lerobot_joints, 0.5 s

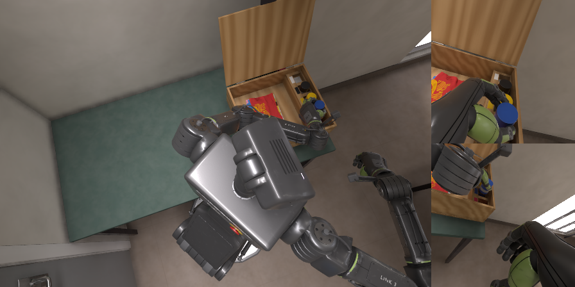R joints 65 80 -67 132 70 -57 25, 392 -250 213, 0 0 -100, 86 51 0, 38, tips 8 6 124, 21 62 125, 4 57 125, -12 58 122, -28 59 109. L joints 46 -1 -70 85 -20 -110 156, 553 1 146, 80 -12 -59, -14 -99 1, 35, tips 14 -22 124, 24 -71 125, 6 -72 125, -10 -42 56, -22 -42 51. Torso joints 472. Base. Camera -105 -41 1194, 22 24 -95, 66 -75 -3
{"right_j1.pos": 64.7, "right_j2.pos": 80.2, "right_j3.pos": -67.3, "right_j4.pos": 132.4, "right_j5.pos": 70.5, "right_j6.pos": -57.0, "right_j7.pos": 25.1, "right_grip.pos": 39, "right_thumb_x.pos": 8.3, "right_thumb_y.pos": 6.5, "right_thumb_z.pos": 123.6, "right_index_x.pos": 20.9, "right_index_y.pos": 61.9, "right_index_z.pos": 125.2, "right_middle_x.pos": 4.1, "right_middle_y.pos": 56.7, "right_middle_z.pos": 125.1, "right_ring_x.pos": -12.3, "right_ring_y.pos": 57.6, "right_ring_z.pos": 121.7, "right_little_x.pos": -28.1, "right_little_y.pos": 59.2, "right_little_z.pos": 109.5, "left_j1.pos": 45.5, "left_j2.pos": -0.6, "left_j3.pos": -70.0, "left_j4.pos": 84.6, "left_j5.pos": -20.3, "left_j6.pos": -109.9, "left_j7.pos": 155.5, "left_grip.pos": 36, "left_thumb_x.pos": 14.3, "left_thumb_y.pos": -21.9, "left_thumb_z.pos": 124.4, "left_index_x.pos": 23.5, "left_index_y.pos": -71.3, "left_index_z.pos": 125.1, "left_middle_x.pos": 5.7, "left_middle_y.pos": -71.9, "left_middle_z.pos": 125.2, "left_ring_x.pos": -9.9, "left_ring_y.pos": -42.5, "left_ring_z.pos": 56.0, "left_little_x.pos": -22.0, "left_little_y.pos": -42.0, "left_little_z.pos": 50.8, "t1.pos": 472.1, "forward.pos": 0.0, "left.pos": 0.0, "turn_left.pos": 0.0}

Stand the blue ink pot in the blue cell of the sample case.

{"right_j1.pos": 64.7, "right_j2.pos": 80.2, "right_j3.pos": -67.3, "right_j4.pos": 132.4, "right_j5.pos": 70.6, "right_j6.pos": -57.0, "right_j7.pos": 25.0, "right_grip.pos": 39, "right_thumb_x.pos": 8.5, "right_thumb_y.pos": 6.6, "right_thumb_z.pos": 123.6, "right_index_x.pos": 20.9, "right_index_y.pos": 62.1, "right_index_z.pos": 125.3, "right_middle_x.pos": 3.8, "right_middle_y.pos": 56.5, "right_middle_z.pos": 125.0, "right_ring_x.pos": -12.3, "right_ring_y.pos": 57.9, "right_ring_z.pos": 121.8, "right_little_x.pos": -28.0, "right_little_y.pos": 59.2, "right_little_z.pos": 109.5, "left_j1.pos": 44.3, "left_j2.pos": -1.1, "left_j3.pos": -69.2, "left_j4.pos": 83.6, "left_j5.pos": -22.0, "left_j6.pos": -109.0, "left_j7.pos": 155.5, "left_grip.pos": 21, "left_thumb_x.pos": 15.2, "left_thumb_y.pos": -36.9, "left_thumb_z.pos": 121.4, "left_index_x.pos": 22.8, "left_index_y.pos": -64.1, "left_index_z.pos": 123.5, "left_middle_x.pos": 6.3, "left_middle_y.pos": -64.6, "left_middle_z.pos": 123.2, "left_ring_x.pos": -10.0, "left_ring_y.pos": -42.6, "left_ring_z.pos": 55.9, "left_little_x.pos": -21.7, "left_little_y.pos": -42.1, "left_little_z.pos": 50.7, "t1.pos": 471.6, "forward.pos": 0.1, "left.pos": -0.3, "turn_left.pos": 0.0}
